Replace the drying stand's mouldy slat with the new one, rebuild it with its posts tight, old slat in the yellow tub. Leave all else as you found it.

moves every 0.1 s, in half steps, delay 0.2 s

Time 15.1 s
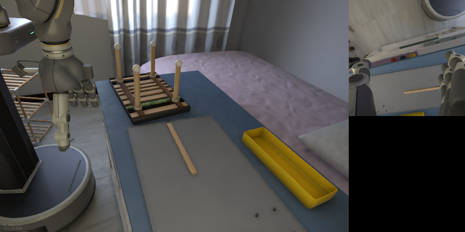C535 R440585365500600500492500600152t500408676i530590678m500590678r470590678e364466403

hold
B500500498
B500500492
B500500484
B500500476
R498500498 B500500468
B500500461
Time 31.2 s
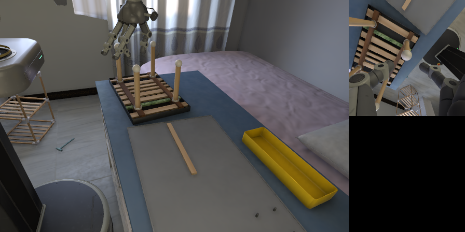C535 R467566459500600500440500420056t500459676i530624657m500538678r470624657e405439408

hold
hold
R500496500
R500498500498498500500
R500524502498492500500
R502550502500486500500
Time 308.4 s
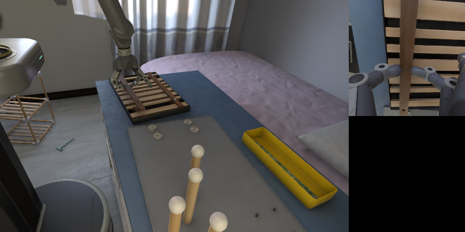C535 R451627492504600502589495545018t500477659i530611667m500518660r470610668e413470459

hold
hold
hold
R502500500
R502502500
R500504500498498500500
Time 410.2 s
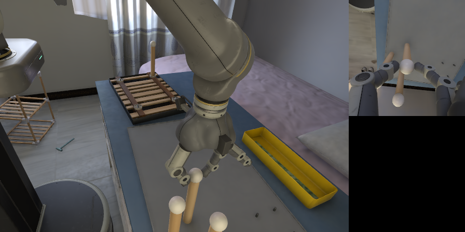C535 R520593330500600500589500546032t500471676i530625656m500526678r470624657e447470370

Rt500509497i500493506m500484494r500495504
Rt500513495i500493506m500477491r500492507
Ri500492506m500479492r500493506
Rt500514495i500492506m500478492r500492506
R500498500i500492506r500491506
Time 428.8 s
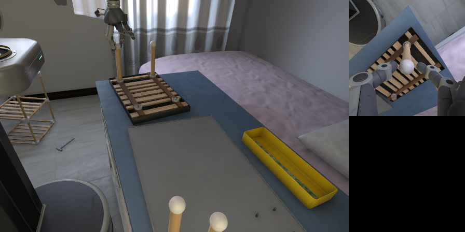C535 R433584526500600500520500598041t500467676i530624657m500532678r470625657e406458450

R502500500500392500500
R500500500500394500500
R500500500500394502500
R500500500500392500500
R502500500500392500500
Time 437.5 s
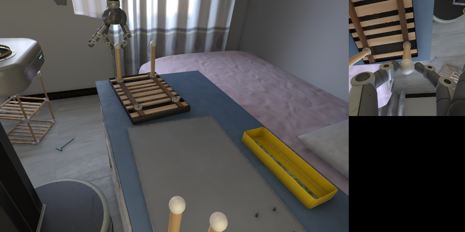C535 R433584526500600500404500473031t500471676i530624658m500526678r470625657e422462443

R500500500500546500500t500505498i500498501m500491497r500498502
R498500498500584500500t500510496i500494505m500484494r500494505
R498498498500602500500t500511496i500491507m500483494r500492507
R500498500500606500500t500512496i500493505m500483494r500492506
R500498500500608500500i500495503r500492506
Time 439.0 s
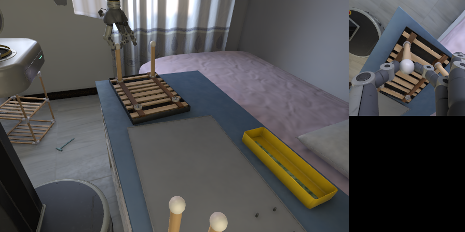C535 R433584525500600500563500578027t500473675i530604673m500523678r470600674e403458451

R498498502500608500500r500497501
R498498502500608500500
R498498502500608500500
R498498502500608498500
R500498502500608498500
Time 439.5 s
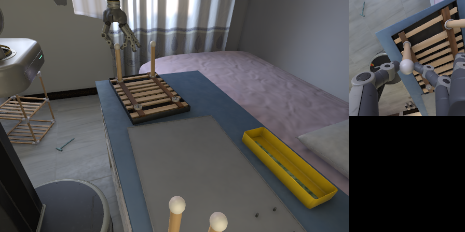C535 R433584525499600500599500485027t500474675i530608671m500523678r470595676e395458455

R500498502500608500500
R500498502500608500500
R500498502500608498500
R500498500500608498500
R500498500500608500500
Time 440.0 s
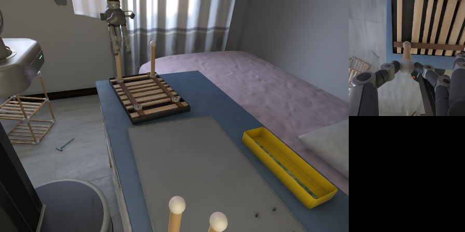C535 R433584525499600500546500411027t500474675i530608671m500524678r470594676e386460459

R500498500500604500500
R500498500500566500500
R500498500500524500500
hold
hold
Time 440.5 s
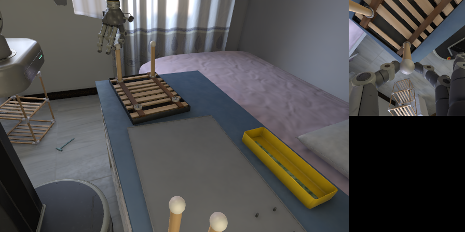C535 R433584526500600500457500410026t500474675i530608671m500524678r470594676e377463463

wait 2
Rt500506498m500490497
R500498500500498500500t500501500m500499500
Rt500499500m500501500
R500498500500492500500t500497500m500502500
R500500498500454500500t500496500m500503500
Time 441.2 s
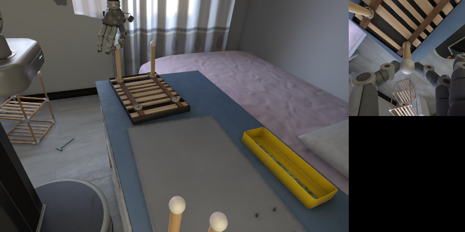C535 R433584526499600500458500409029t500473676i530608671m500525678r470594676e377463463

R500500498500414500500t500495500i500504497m500505500r500507497
R502500498500396500500i500508495r500516491
R500500500500392500500i500506496r500517491
R498500500500392500500i500511491r500516490
R500498500500392500500t500499500i500510492r500514490
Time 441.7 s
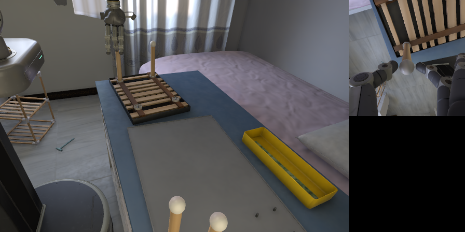C535 R433584525500600500511500401039t500468676i530610669m500530678r470601673e382461461

R500500498500392502500i500509492r500511491
R500500500502392502500r500508494
R500500500502392500500
R500498498500392500500
R500498498500392500500i500501499
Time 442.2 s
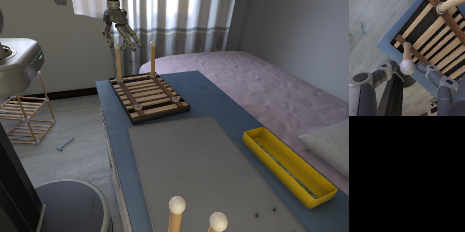C535 R433584526500600500595500470041t500467676i530623658m500531678r470624658e392458456

R500500500500394500500
R500500500500394500500
R500500500500392502500
R502500500500392502500
R502500498500392500500e522502490
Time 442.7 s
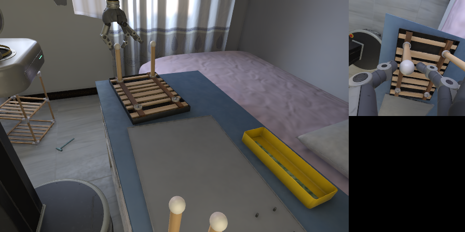C535 R433584526500600500581500559041t500467676i530624657m500531678r470624657e401457452

R500500498500392500500
R498500500500392500500
R500500500500394500500
R500500500500394500500
R500500500500392500500
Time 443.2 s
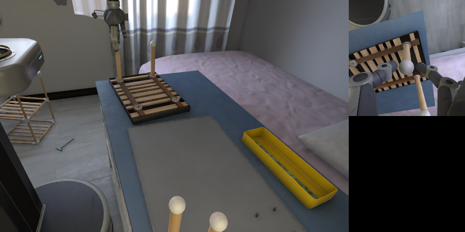C535 R433584526500600500479500598041t500467676i530624657m500531678r470624657e408458449

R500500500500392500500
R500500500500392500500
R500500498500392500500
R500500498500394500500
R500500500500402500500
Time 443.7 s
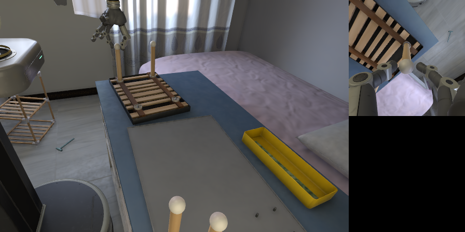C535 R433584526500600500405500532041t500467676i530624657m500531678r470624657e417460445

R500500500500438500500
R500500500500478500500
hold
hold
Rt500505500m500494500
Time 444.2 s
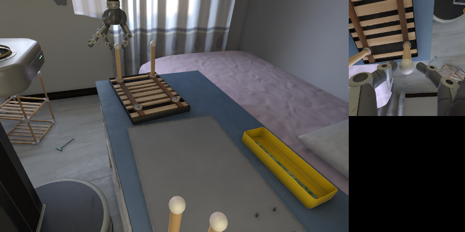C535 R433584526500600500404500473041t500467676i530624657m500531678r470624657e422462443

R500498500500500500500
Rt500505500m500494500
Rt500505500m500494500
Rt500500501m500494500
R500500498500508500500t500507498i500498502m500488496r500498502
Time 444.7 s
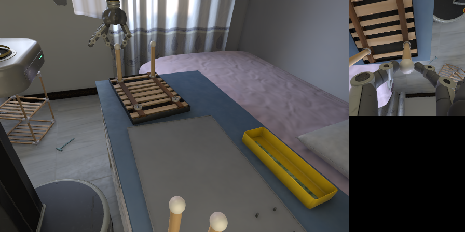C535 R433584526500600500404500473032t500471676i530624657m500526678r470624657e422462443

R500500498500546500500t500515495i500494505m500477491r500494505
R502500500500586500500t500522491i500493506m500469485r500493506
R502500500500604500500i500492506r500492506
R500498500500606500500t500522492i500492506m500468486r500492506
R500498500500606500500t500521492i500492506r500492506
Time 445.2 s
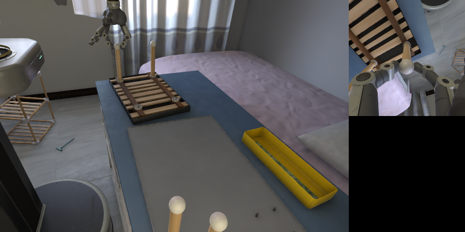C535 R433584526500600500400500508026t500473676i530620661m500523678r470620661e420461444

R500498498500608500500i500492505r500492505
R498498498500608500500i500492505r500492505
R498498500498606500500i500492505r500492505
R498498500498606500500i500492505r500492505
R498498500500606498500i500492504r500494503
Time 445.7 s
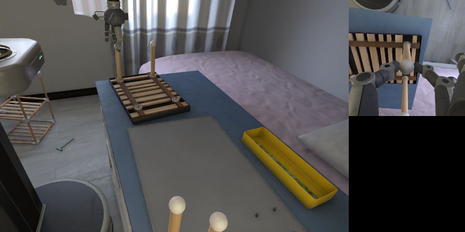C535 R433584526500600500465500594026t500474675i530607670m500523678r470606671e412459447

R498498498500606498500i500493503
R498498500500606500500i500494502r500498501
R498498500500606500500r500497501
R498498500500606500500e464500517
R498498500500606500500
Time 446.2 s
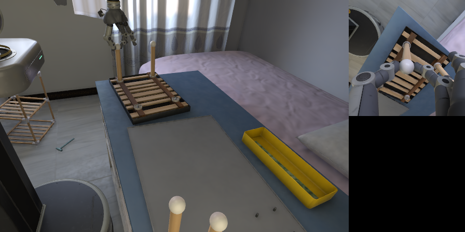C535 R433584526500600500562500579026t500474675i530595676m500523678r470599675e404458450

R498498502500606500500r500498501
R498498502500606500500
R498498502500606500500
R498498502500606500500
R498498502500606500500
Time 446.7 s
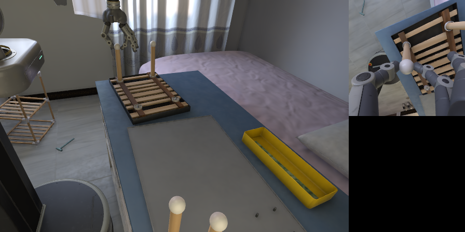C535 R433584525500600500599500488026t500474675i530594676m500523678r470595676e395458454

R500498502500606500500
R500498502500606500500
R500498502500606500500
R500498502500606500500
R500498502500606500500
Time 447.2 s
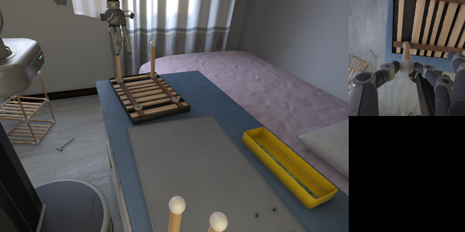C535 R433584525500600500542500409026t500474675i530594676m500523678r470595677e386459459

R500498502502600500500
R498498502502564500500
hold
R498500502500504500500
hold
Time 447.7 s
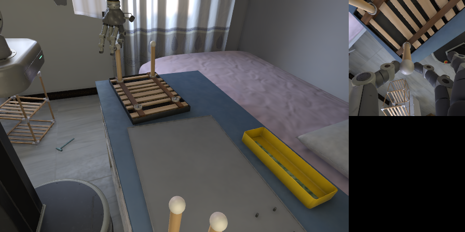C535 R433584525500600500466500406026t500474675i530594676m500523678r470595677e378462463

R500500500500500500500
hold
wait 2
R500500500500500500500
hold
hold
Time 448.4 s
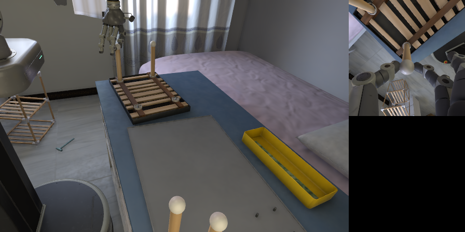C535 R433584525500600500467500406026t500474675i530594676m500523678r470595677e378462463

hold
Rt500520493m500469486
R500500500500504500500t500509497m500484495
R498500500500506500500t500499500m500500501
Rt500498500m500501500
R500500500t500497500m500502500
Rt500497500m500503499
